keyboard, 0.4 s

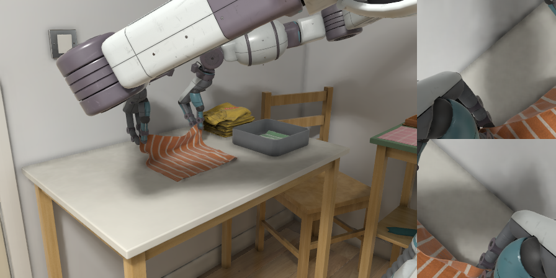R -38 362 1302, 25 95 -20, -76 32 57, 0, tips 21 50 154, 32 64 155, 6 61 154. L -207 362 1140, 18 95 -26, 54 -31 -78, 0, tips 21 -52 151, 30 -67 154, 6 -66 152. Camera 439, 0 30 95, 100 0 0

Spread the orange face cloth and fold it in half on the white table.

R> a16 f15 w17 l1 L> a16 f15 w16 k1
